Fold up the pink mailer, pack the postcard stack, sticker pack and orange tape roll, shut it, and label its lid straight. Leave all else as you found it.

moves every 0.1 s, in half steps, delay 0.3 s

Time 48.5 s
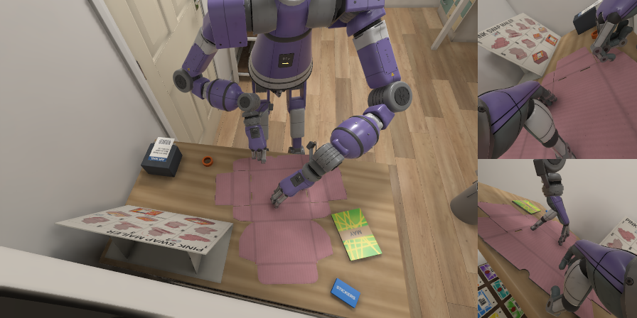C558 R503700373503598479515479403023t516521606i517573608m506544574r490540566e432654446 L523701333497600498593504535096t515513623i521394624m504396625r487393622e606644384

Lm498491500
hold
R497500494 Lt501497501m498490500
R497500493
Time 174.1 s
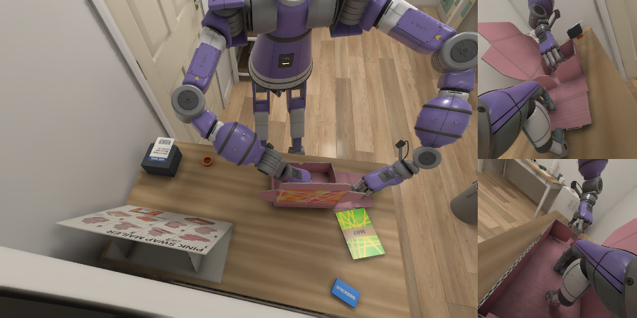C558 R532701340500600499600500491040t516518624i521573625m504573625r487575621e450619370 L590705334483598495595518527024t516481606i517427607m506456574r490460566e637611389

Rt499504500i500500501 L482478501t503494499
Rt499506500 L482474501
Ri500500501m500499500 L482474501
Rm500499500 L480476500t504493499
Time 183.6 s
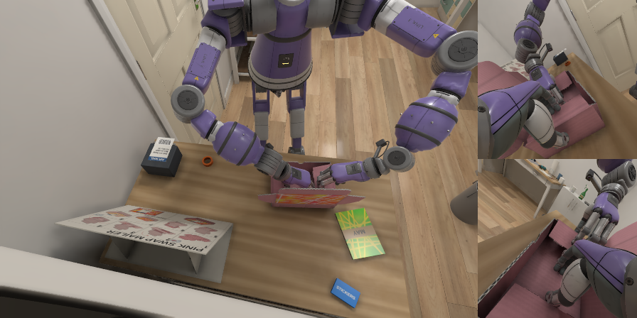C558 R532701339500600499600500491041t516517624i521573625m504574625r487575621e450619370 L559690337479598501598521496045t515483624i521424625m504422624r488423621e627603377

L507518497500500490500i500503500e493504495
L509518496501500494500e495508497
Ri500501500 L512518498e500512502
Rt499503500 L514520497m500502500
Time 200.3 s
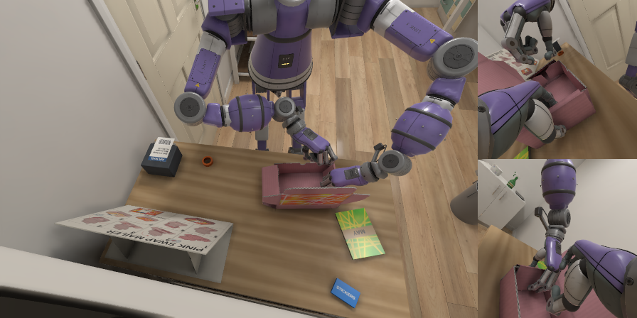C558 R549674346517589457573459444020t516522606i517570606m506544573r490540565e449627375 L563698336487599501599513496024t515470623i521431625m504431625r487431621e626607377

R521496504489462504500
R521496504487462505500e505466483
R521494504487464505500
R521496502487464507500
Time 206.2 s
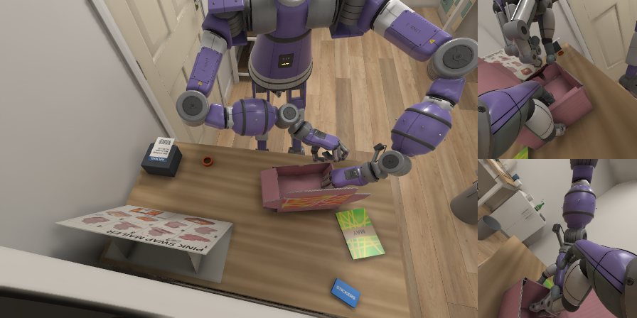C558 R558674347524586455586460468022t517521606i517572608m506544574r490540566e452624372 L563698336487599501599513496019t515467623i521433625m504433624r487434621e626607377

R469500500513536495500e499512506
R469502500514534497500e500516510
R469506500514534497500e500520512 L500500500t500474489
R468510502513534495500e500520512
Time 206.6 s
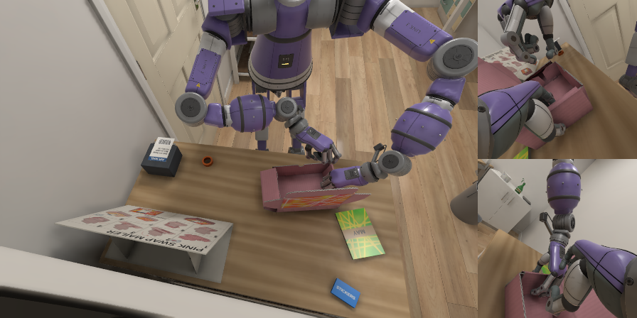C558 R551674347516590460573461444022t517521606i517572608m506544574r490540566e450628374 L563698336487599501599513496019t515467623i521433625m504433624r487434621e626607377

R470510502513534495500
R467512500514534497500
R467514500514534497500
R466512502513536495500
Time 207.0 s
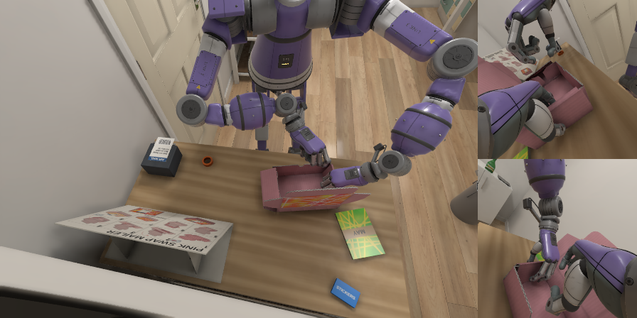C558 R543676348509594467553467421022t517521606i517572608m506544574r490540566e450632377 L563698336487599501599513496019t515467623i521433625m504433624r487434621e626607377

R466512504513536495500
R466512504514534497500e501512508
R466512502514534497500e501508506
R466512502513534495500
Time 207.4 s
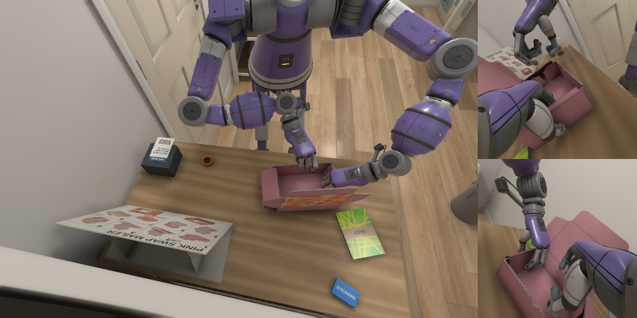C558 R536678348505597475530475408022t517521606i517572608m506544574r490540566e450637381 L563698336487599501599513496019t515467623i521433625m504433624r487434621e626607377

R468512504513532495500
R480508504508520499500
hold
hold
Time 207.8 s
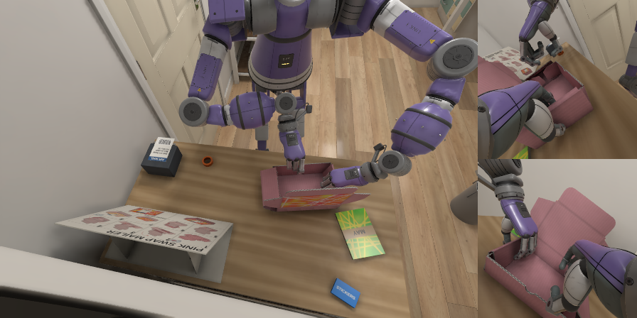C558 R529681349503599484506484401022t517521606i517572608m506544574r490540566e450639383 L563698336487599501599513496019t515467623i521433625m504433624r487434621e626607377

hold
Rt500500501i500501502m500500501
Rt501495508i499508510m499501511r500499505
Rt502484516i501520517m498511533r499500524
Rt501473515i503526513m498541546r498525549
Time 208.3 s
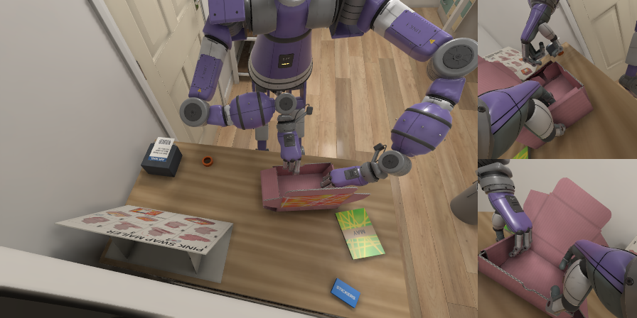C558 R528681350502599485503485401022t517521606i517572608m506544574r490540566e450640383 L563698336487599501599513496019t515467623i521433625m504433624r487434621e626607377

Rt497473508i504520506m499554538r497561548
Rt498484502i504509501m500544517r499560529
Rt498494499i502505499m500523501r499541506
Rt499498499m500512499r500516498
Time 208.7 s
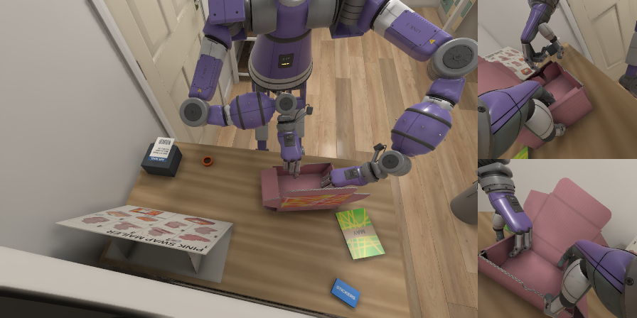C558 R528681350502599485503485401068t518500624i518598625m504567618r489550606e450640383 L563698336487599501599513496019t515467623i521433625m504433624r487434621e626607377

Rr500507499
R498508500r500503499
R498522500500502502500t500499500
R496536501499502504500m500501500
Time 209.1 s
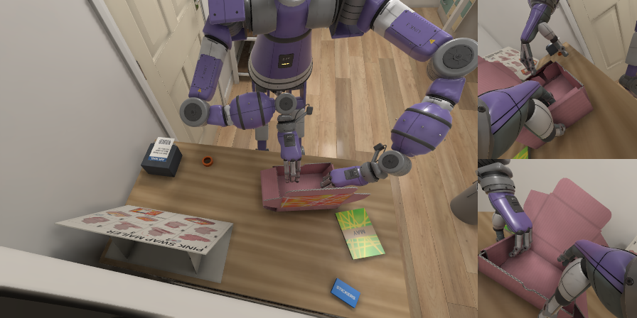C558 R528681350502599485503485401096t516490623i521603625m504602625r487604622e450640383 L563698336487599501599513496019t515467623i521433625m504433624r487434621e626607377

R496544501498502502500
R490534500500502500500
R480516500e481496508
R471504499e472488505
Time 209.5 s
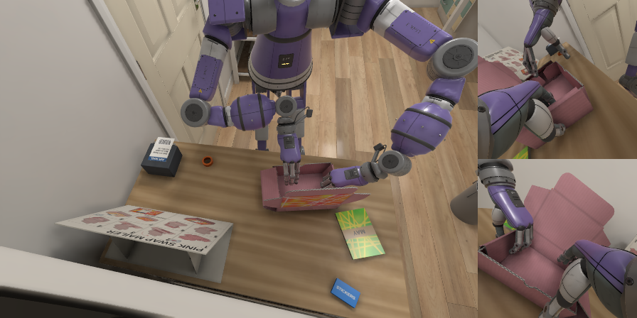C558 R527687350500599485502485401096t515487623i521602625m504606625r487607621e450642385 L563698336487599501599513496019t515467623i521433625m504433624r487434621e626607377

R467500498e469486508
R467500498
R469500498
R476500492
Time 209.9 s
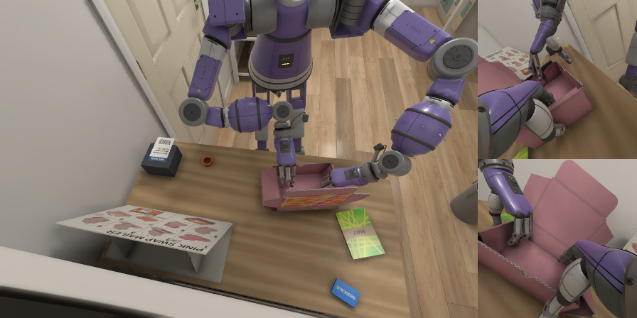C558 R524690349500599485501485401096t515488623i521602625m504606625r487607621e447641386 L563698336487599501599513496019t515467623i521433625m504433624r487434621e626607377

R488496482
R497492474 Lt500487496i500510498m500505499r500502500
R501492471 Lt499500500i500501500m500501500r500501500
R503492473 Lt500501500i500499500m500499500r500499500
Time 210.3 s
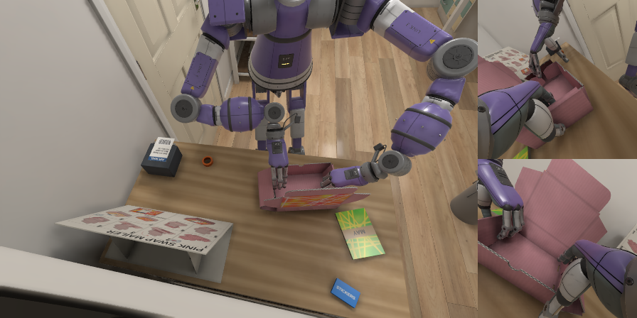C558 R517690348501599485501485401096t515488623i521602625m504606625r488607621e441639388 L563698336487599501599513496019t515467623i521433625m504433624r487434621e626607377

R502496479 Lt500501500i500499500m500498500r500498500
R503498483 Lt500500499i500499499r500498500
R503500485 Lr500498500
R502498489 Lr500499500
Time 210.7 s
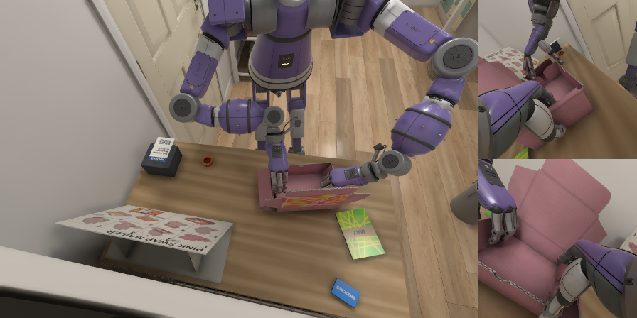C558 R517688343500599485501485401096t515487623i521602625m504606625r488607621e442638386 L563698336487599501599514496024t515470624i521431625m504431625r487433621e626607377

Lm500500499
R500500498 Lt500503501i500498501m500501500r500499500
Rt500502501e501494496 Lt500499500i499500500r500502500
Lt501494499i499503500
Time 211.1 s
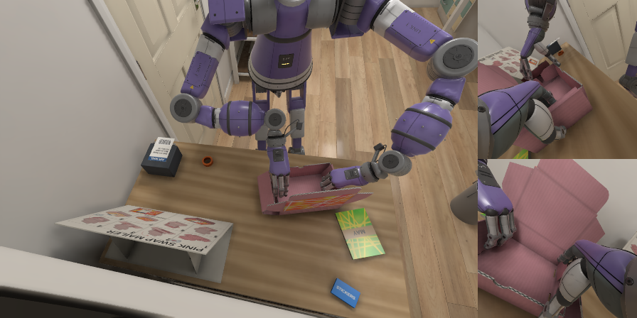C558 R518688340501599485501485401096t515487623i521602625m504606625r488607621e442637386 L563698336487599501599514496027t515471623i521429625m504430625r487431621e626607377

Lt501491498i500506499m500503500
Lt501493498i500505499
Lt500495499r500502500
Rt500499500 Lt500498500i500502500
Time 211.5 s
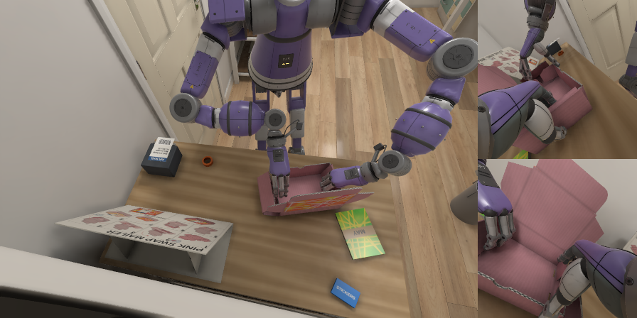C558 R518688340500599485501485401096t515488623i521602625m504606625r488607621e443636385 L563698336487599501599514496026t515471624i521429625m504430625r487433621e626607377

Lt499500500i500501500m500501500
R498502498500494500500 L500500500500496500500t499501500i500500501
R497502494502484500500 L500500500500488500500m501500500
R497504493504482501500t500501500i500503499m500499500r500499500 L500500500500482500500t500501500
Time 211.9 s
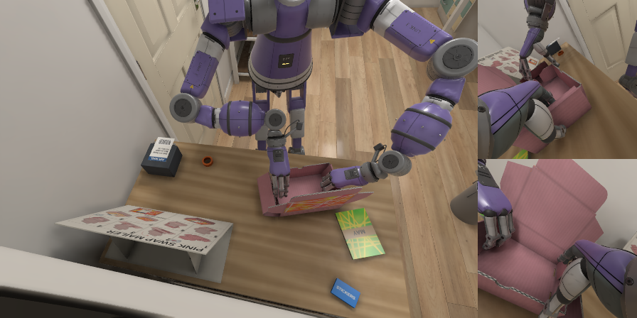C558 R518688340501599485501485401096t515489623i521602625m504606625r488607621e443637385 L563698336487599501599514496024t515470623i521430625m504432625r487434621e626607377

R499508496 L500500500500482500500
R500512500504498499500i500502500m500498500r500499500 L502500502498482500500i500499500
R500512502504500499500r500499500 L502502502498482500500m499500500
R501514504t500501501m500498500r500498500 L502502500500486500500r501501500
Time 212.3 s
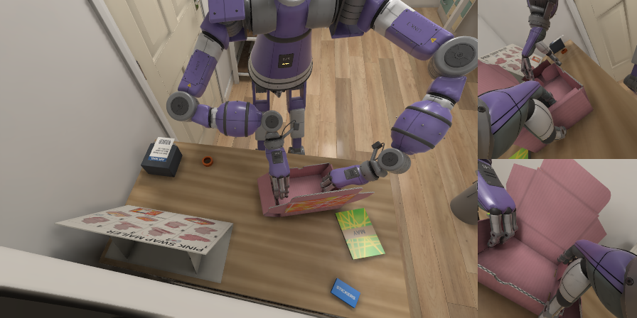C558 R517689339501599487510487401096t515488623i521603625m504606625r488606621e440635386 L563698336486599500599514505027t514472624i521430626m505431625r487434622e628606378

R501518504506500501500r500496501 L500500498500492500500
R500518500t500505501i500497501m500501500r500494501 L500500498
R499510496506500499500t500503501m500497500
R499506496508500499500t500505501i500495501m500495500r500494501
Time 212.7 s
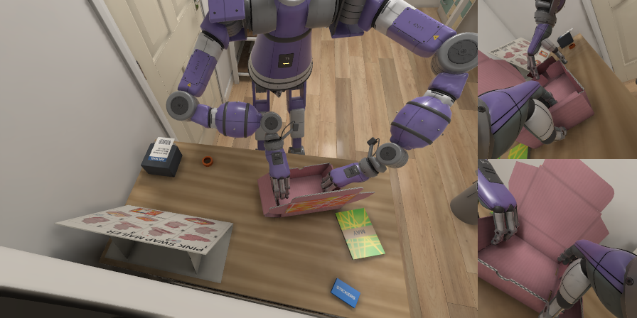C558 R518690339501599487510487401096t515489623i521604625m504604625r488607621e440635386 L563698337487599498598514515028t515473624i521429626m504431625r487433622e630606380

R501506494508500500500t500503500
R501506494508500500500t500505500i500496500m500495500r500493501
R501506494t500504501i500499500m500499500r500493501
Rt500507502i500498501m500499500
